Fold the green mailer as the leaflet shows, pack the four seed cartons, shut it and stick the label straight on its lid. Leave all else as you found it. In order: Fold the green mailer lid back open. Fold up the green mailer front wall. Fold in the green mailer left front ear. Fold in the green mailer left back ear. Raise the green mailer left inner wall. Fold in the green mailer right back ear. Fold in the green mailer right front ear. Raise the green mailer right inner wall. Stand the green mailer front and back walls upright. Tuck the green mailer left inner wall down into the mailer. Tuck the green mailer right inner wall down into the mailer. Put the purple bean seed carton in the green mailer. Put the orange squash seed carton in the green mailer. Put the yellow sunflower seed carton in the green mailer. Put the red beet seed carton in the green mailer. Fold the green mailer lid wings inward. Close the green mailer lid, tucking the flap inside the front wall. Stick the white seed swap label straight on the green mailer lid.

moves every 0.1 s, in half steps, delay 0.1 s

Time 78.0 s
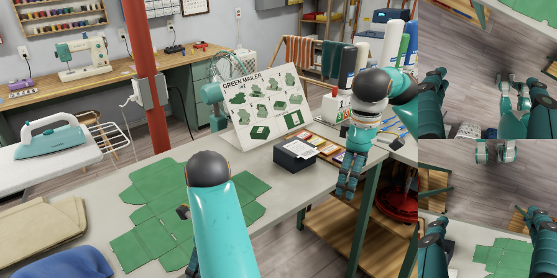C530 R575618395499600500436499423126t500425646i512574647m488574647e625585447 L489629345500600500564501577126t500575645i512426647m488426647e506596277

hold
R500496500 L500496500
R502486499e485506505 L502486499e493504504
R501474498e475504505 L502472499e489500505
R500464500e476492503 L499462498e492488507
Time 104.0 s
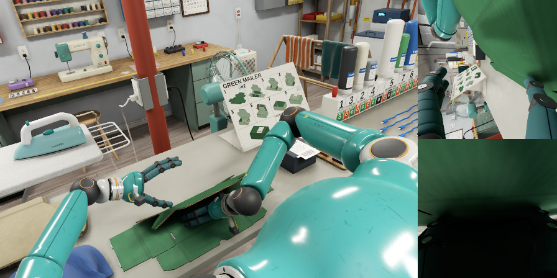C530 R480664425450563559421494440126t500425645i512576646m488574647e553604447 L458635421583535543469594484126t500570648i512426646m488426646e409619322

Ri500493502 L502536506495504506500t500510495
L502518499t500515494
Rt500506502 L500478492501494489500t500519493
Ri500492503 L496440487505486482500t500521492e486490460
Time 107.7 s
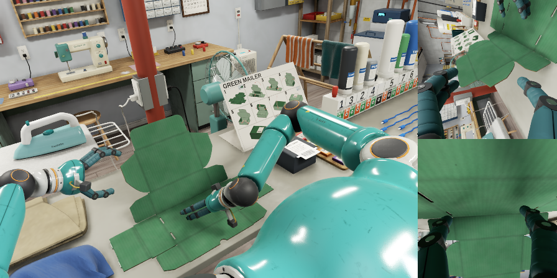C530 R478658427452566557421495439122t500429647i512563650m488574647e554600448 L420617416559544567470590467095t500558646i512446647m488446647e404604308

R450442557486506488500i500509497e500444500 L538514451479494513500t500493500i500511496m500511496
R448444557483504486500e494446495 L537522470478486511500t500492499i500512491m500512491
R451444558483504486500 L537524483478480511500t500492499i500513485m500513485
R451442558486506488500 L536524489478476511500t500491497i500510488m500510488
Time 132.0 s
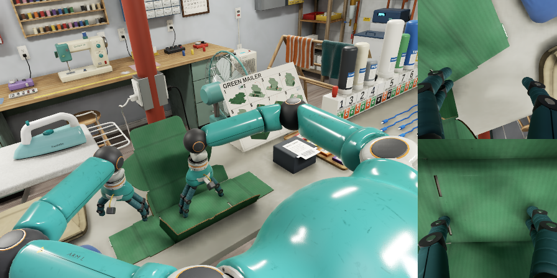C530 R477664436498600502416499446126t500429648i512571648m488574647e552598447 L418656418489597520401488503112t500566646i512436647m488436647e409597334

R480458518513500509500t500498499i500502499e493468498 L503502474498474488500t500493500i500512500m500511500
R462446534525502513500t500494498i500504499 L503502476498474488500t500494500i500512500m500511500
R454442541530502516500t500494498 L501500475497474488500t500494500i500512499m500511500
R452442541530502518500t500496498i500502499 L503502474497476488500t500494500i500512494m500511497
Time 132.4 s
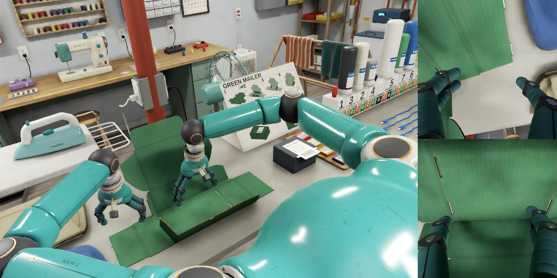C530 R471655441490598514415499447126t500427647i512573647m488574647e551592447 L419655413493598518401496484090t500557646i512450646m488449647e408597330

R452442541530500518500 L503502476498474488500t500493500i500513489m500511493e494494479
R454444541530500518500 L503502476498474488500t500492500i500512486m500512487
R454446541530502516500 L503500476498476488500t500491496i500504493m500511486
R456454540527502515500 L503502474497476488500t500490493i500503495m500504494
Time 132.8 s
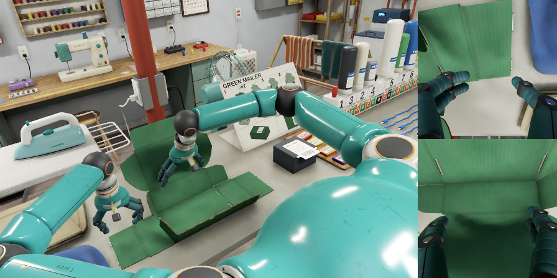C530 R460642450478590536415500448126t500425645i512573647m488574647e548585445 L420655407499599516406504465065t500548646i512467634m488465637e406596325

R467478535518500511500 L503500476498474488500t500491490m500503496
R480508531506500505500 L503502474498474488500t500489487i500502498
R483522528 L503502474498474488500t500490495i500502499m500503498
R484522524 L501500477498474488500t500501500i500500499m500500499
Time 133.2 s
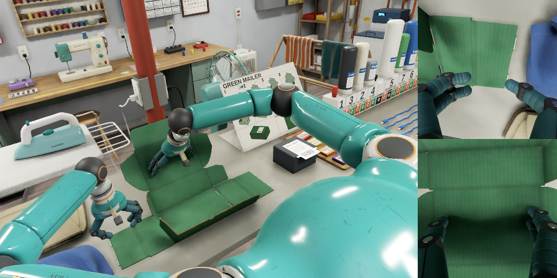C530 R454638458473585545415500448126t500425645i512573647m488574647e544584443 L421656401504599515416512447048t500534633i512469631m488469631e405596320

R490514515 L503500476498476488500t500501498
L503500476497476488500t500499497i500501499m500501499
L503500474497474488500t500494498i500506498m500505498
L503502474499474490500t500499498i500500501m500499500
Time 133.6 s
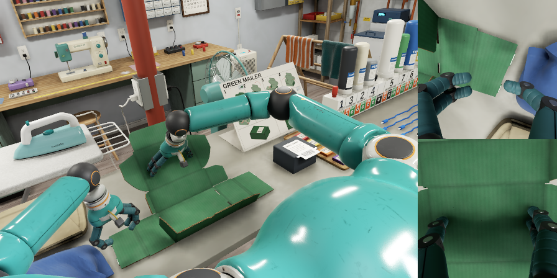C530 R452641461473585545415500448126t500425645i512573647m488574647e543586443 L421655396510598515429518432046t500533631i512470630m488470630e404596314

L506504479502474491500i500498501m500498501
L509504483504474493500i500497501
L512506484507474494500
L513508488507474496500
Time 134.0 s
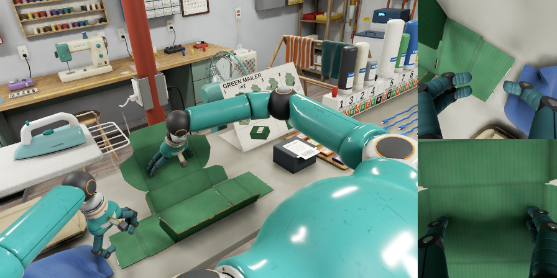C530 R452641461472585545415500448126t500425645i512573647m488574647e543586443 L423656392513597519445523420045t500532630i512469631m488469630e403595308

L513508488508474498500e499490477
Re498492499 L513506488508474498500
L513506488507474496500
L515506487507474496500
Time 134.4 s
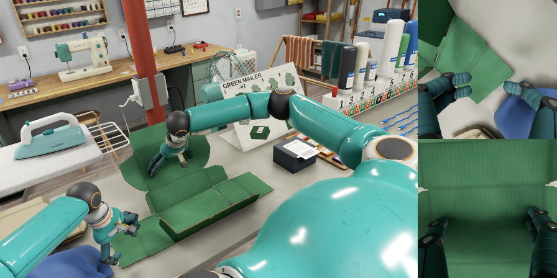C530 R452640461472585545415500448126t500425645i512573647m488574647e543586443 L426657389510596527463529412046t500532630i512469631m488469631e403593302

L515512487507474496500
L513506488508474498500
R500500500 L515506487508474498500
L513510488507474496500
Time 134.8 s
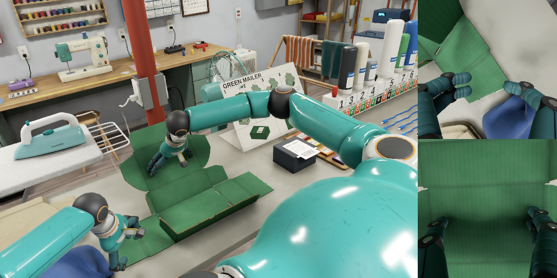C530 R452641461473585545415500448126t500425645i512573647m488574647e543585442 L429659387506594535482535408046t500532630i512469631m488469631e404592297

L508522493505482496500
L505532496504490499500
R496508507 L504524499
R493514512
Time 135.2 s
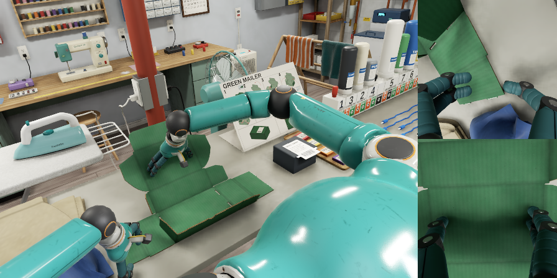C530 R452641461472585545415500448126t500425645i512573647m488574647e543585442 L431664385503592539494539408046t500532630i512469631m488469631e404594294

R491518513
R491518513 L498500501
R492516515
R492514515
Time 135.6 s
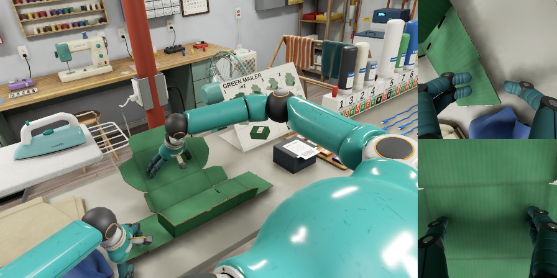C530 R450645464473585545415500448126t500425645i512573647m488574647e541588442 L431664385503592539493539408046t500532630i512469631m488469631e404594294

R494510508
hold
hold
hold
hold
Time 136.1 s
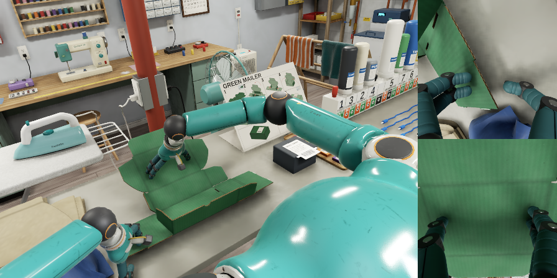C530 R449646465473585545415500448126t500425645i512573647m488574647e540589441 L431664385503592539493539408046t500532630i512469631m488469631e404594294

hold
L501500498
hold
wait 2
L493500512
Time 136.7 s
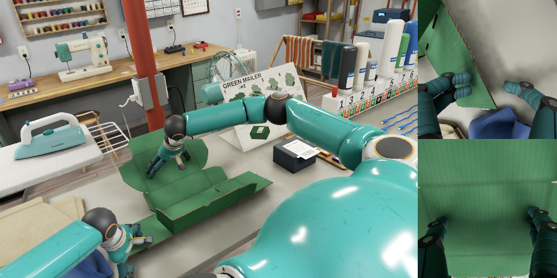C530 R449646465473585545415500448126t500425645i512573647m488574647e540589441 L431664385503592539493539408046t500532630i512469631m488469631e404594294

L487500525
L486500531500502500500
R503498497 L488500529500504500500
R518490484498502499500 L492500517
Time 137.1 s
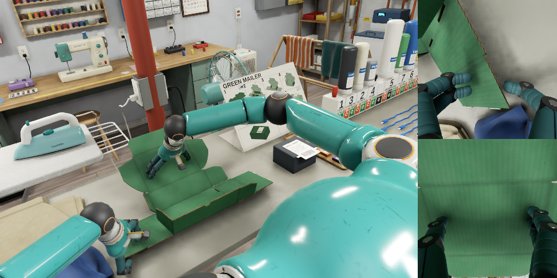C530 R449646465473585545415500448126t500425645i512573647m488574647e540589441 L429664390503592539492539408046t500532630i512469631m488469631e403596298

R535484469493504496500
R546500453483504491500
R554522442473502485500 L500500500
R556534437468500482500
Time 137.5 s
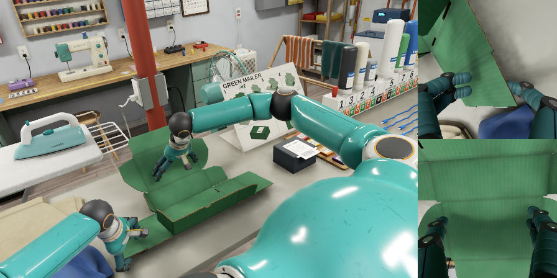C530 R457646457478590538413500450126t500425645i512573647m488574647e544588443 L428664391504592539492539408046t500532630i512469631m488469631e403597299

R555536438468500482500e522510510
R556536437468500482500e522510510
R553534440470500484500
R547538448473500485500
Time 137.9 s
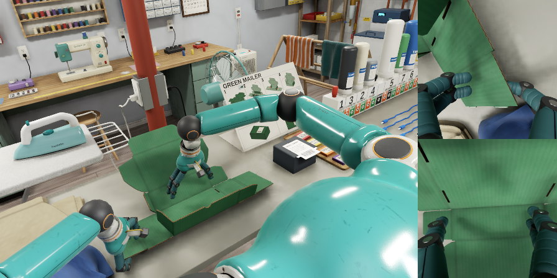C530 R470654443490598515413499450126t500425645i512573647m488574647e549590446 L428664392504592539492539408046t500532630i512469631m488469631e403597299

R537540458478498488500
R522544475488500493500
R507542494495500497500
R500538500
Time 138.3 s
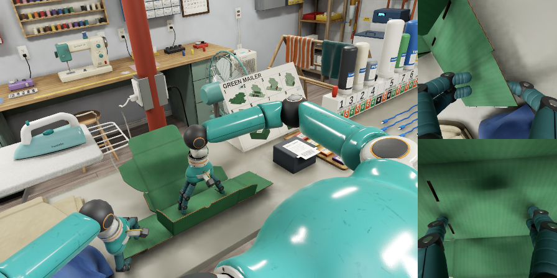C530 R477663435497600502413498450126t500425645i512574647m488574647e552596447 L428664392504592539492539408046t500532630i512469631m488469631e403597299

R500532500
R500520500
Rt500502501
Rt500503501
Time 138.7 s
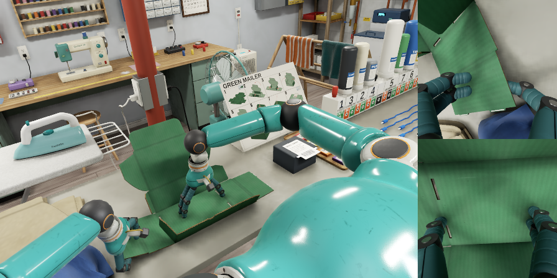C530 R476666435497600502414498450126t500423644i512574646m488574647e552598447 L428664391504592539492539408046t500532630i512469631m488469631e403597299

hold
Rt500504502 L501494502t500499499
Ri500500501 L511466507496498499500
L520436513492496500500
Rt500505503 L528426519
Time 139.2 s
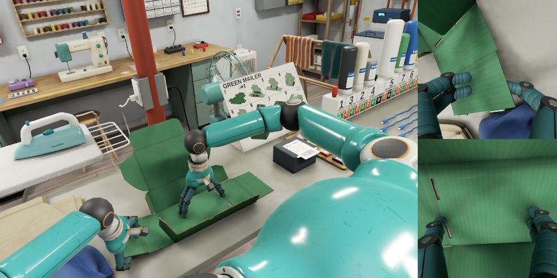C530 R476665435497600502414498450126t500423645i512574646m488574647e552598447 L429661392504593538492538408046t500532629i512469631m488469631e403596300

Rt500505502 L536430523
Rt500505502 L543436527
Rt500505502 L549442531e505480553
L554452536
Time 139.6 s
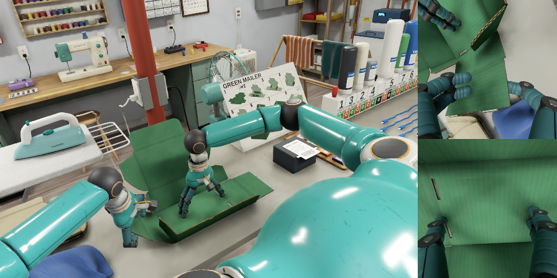C530 R477665435497600502414499450126t500424645i512574647m488574647e552598447 L437646396503593536493536407046t500532629i512469631m488469631e404592308

Rt500506502 L559462539
L564472541
Ri500499499 L564480541t500499500
L556492533
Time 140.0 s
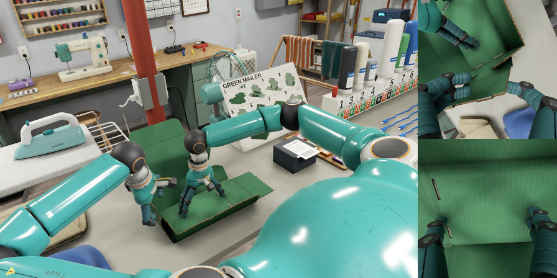C530 R477665435497600502414499450126t500424645i512575647m488574646e552598447 L450637404502593536493536407046t500532629i512469631m488469631e406590323

Rt500507503i500499500 L541500525
L533504521499500498500
Rm500499500 L533504521t500500501
L521502515t500498500i500502499m500502499
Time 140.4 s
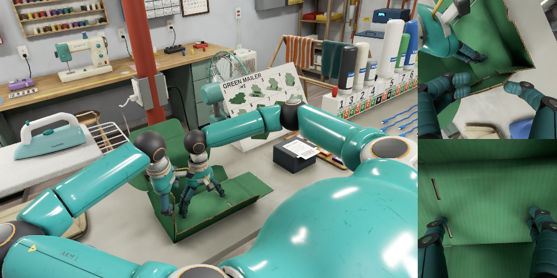C530 R477666435497600502414499450126t500424645i512575646m488575646e552598447 L459637410502594535493535407047t500533629i512469631m488468631e409591334

Rt500508503 L504498505t500496500i500503499m500503499
L474496489i500503499
Ri500498501m500499501 L448496474e479488444
Rt500508503 L431502464
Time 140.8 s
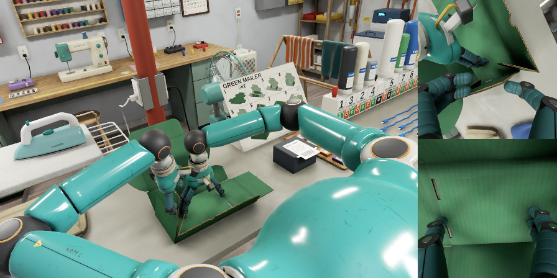C530 R477665435497600502414499449126t500424645i512575646m488574646e552598447 L460636410503594535492535407045t500533630i512472630m488469631e410591335

Rt500508503 L428514461t500498499i500499500m500502499
L430526460t500502500i500497501m500499500
Rt500509504 L435534463m500498500
Ri500497502 L438544466
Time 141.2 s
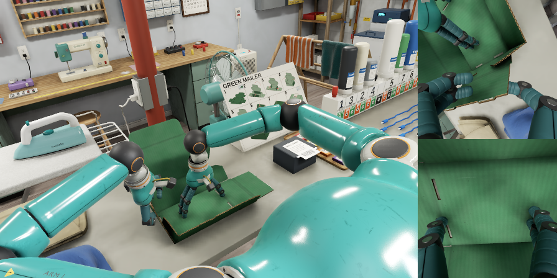C530 R477665435497600502414499449126t500424645i512575646m488575646e552598447 L446639402503593535493535407042t500530629i512471630m488471630e405590318

Rm500498501 L446548472
Rt500509503 L466532483
Rt500509503 L488512495
hold
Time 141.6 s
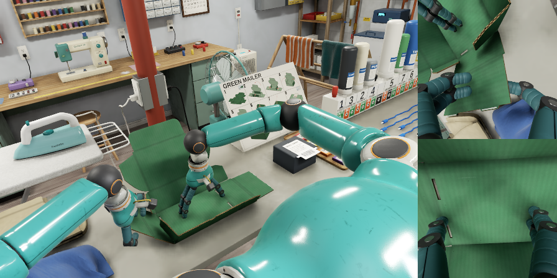C530 R477665435497600503414499449126t500425646i512575647m488574647e552598447 L435647395503594535493535407045t500532630i512469631m488469630e403592307

Ri500497501
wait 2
Rm500498500 L499502502
L497502505
Ri500496501
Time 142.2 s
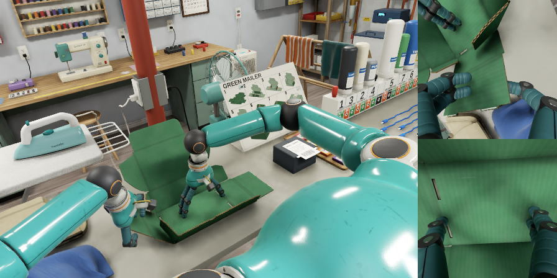C530 R477665435497600502414499449126t500424645i512575647m488574647e552598447 L435647395503594535493535407045t500532630i512469631m488469630e403592307

Rt500510503
Rm500498501
hold
L507492488t500504504i500492508m500493508
L519476465t500509512i500489515m500489515
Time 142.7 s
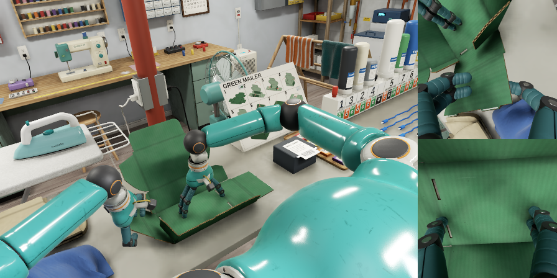C530 R477665435497600502414499449126t500424645i512575646m488574646e552598447 L435647396503594535493535407045t500532630i512469631m488469630e403592307

L520454463t500519514i500483513m500483513
Ri500495502 L509434483t500527511i500476508m500476508e505460488
R500516500 L506438500498506501500t500522505e504468505
R500510500 L509460508495516504500i500487501m500487501
